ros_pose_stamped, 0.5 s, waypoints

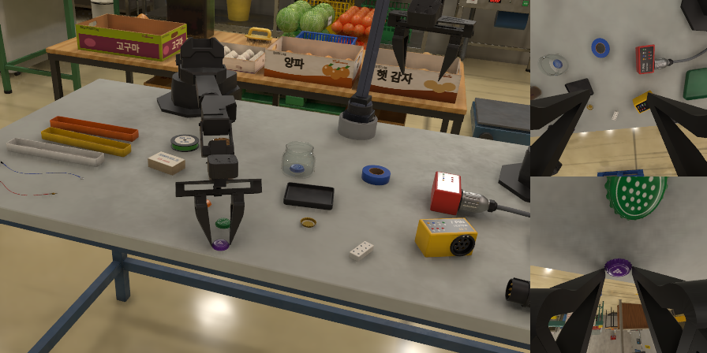R 630 -51 15, 43 32 -84, -59 81 0, 31. L 288 182 274, 3 0 -100, 2 100 0, 66. Camera 1320 342 565, -80 -37 -47, -44 90 5
right_pose: {position: {x: 0.6300, y: -0.0506, z: 0.0154}, orientation: {x: -0.300, y: 0.912, z: 0.087, w: 0.265}}
right_gripper: {position: 0.0310}
left_pose: {position: {x: 0.2879, y: 0.1825, z: 0.2737}, orientation: {x: 0.009, y: 1.000, z: 0.002, w: 0.015}}
left_gripper: {position: 0.0660}

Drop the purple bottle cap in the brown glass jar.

right_pose: {position: {x: 0.5538, y: -0.0948, z: 0.0868}, orientation: {x: -0.314, y: 0.922, z: 0.075, w: 0.214}}
right_gripper: {position: 0.0301}
left_pose: {position: {x: 0.2880, y: 0.1824, z: 0.2740}, orientation: {x: 0.009, y: 1.000, z: 0.001, w: 0.015}}
